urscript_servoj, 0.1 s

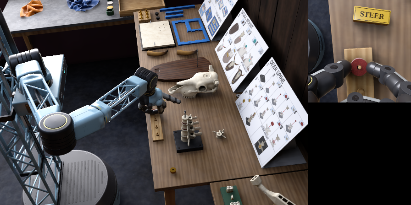R joints 74 87 83 123 95 -67 -125, 598 -77 887, 9 27 -96, 99 -14 5, 23, tips 0 -25 176, 30 125 157, 0 21 178, -30 -25 119. Torso joints 554. Base. Camera 535 -1292 2041, 4 74 -67, 99 -12 -8
servoj([1.2914, 1.5226, 1.4474, 2.1441, 1.6651, -1.1727, -2.1847])
rq_move(217)
set_thumb([0.000, -0.025, 0.176])
set_index([0.030, 0.125, 0.157])
set_middle([0.000, 0.021, 0.178])
set_ring([-0.030, -0.025, 0.119])
set_torso([0.554])
set_base([0.000, 0.000, 0.0000])

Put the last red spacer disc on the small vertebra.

servoj([1.2919, 1.5194, 1.4517, 2.1443, 1.6703, -1.1746, -2.1854])
rq_move(242)
set_thumb([0.000, -0.020, 0.174])
set_index([0.030, 0.128, 0.154])
set_middle([0.000, 0.012, 0.175])
set_ring([-0.030, -0.025, 0.120])
